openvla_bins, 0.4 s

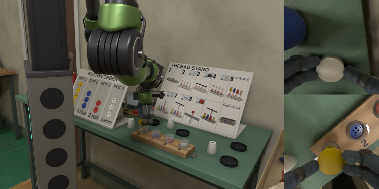R 6 116 948, -2 97 23, 31 23 -92, 33, tips 0 -26 129, 12 24 131, -12 24 130. L -197 -6 1576, -8 96 25, 84 -8 54, 34, tips 0 26 128, 12 -25 130, -12 -26 130. Base. Camera 429, 3 -96 -27

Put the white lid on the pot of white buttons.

129 128 128 128 128 128 36 128 128 128 128 128 128 128 128 128 128 128 128 128 128 128 38 128 128 128 128 128 128 128 128 128 128 128 128
